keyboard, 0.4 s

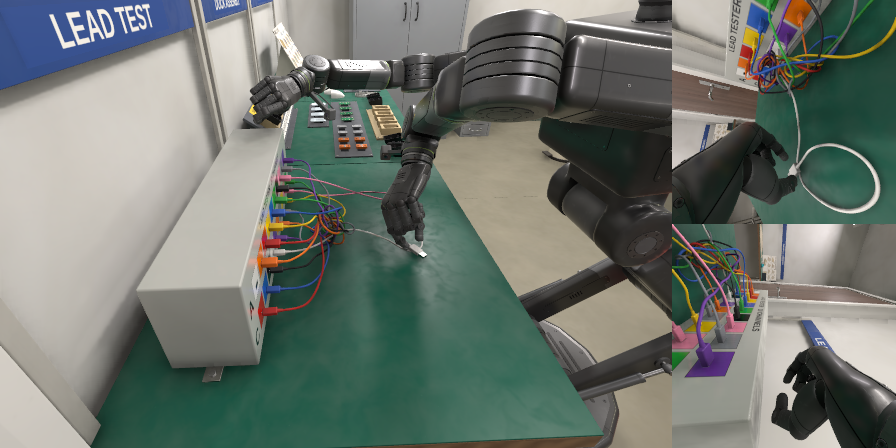R -190 247 766, -81 47 -34, 17 -38 -91, 6, tips 17 32 106, 18 62 108, 6 43 74, -10 40 66, -21 39 59. L 137 403 537, 31 86 -40, 77 2 64, 12, tips 15 -27 124, 15 -66 126, 6 -44 74, -10 -40 66, -22 -39 59. Base. Camera 431, -1 56 83, 100 2 0

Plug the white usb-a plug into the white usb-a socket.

R> x1 L> f6 w1 k1 l1 x1
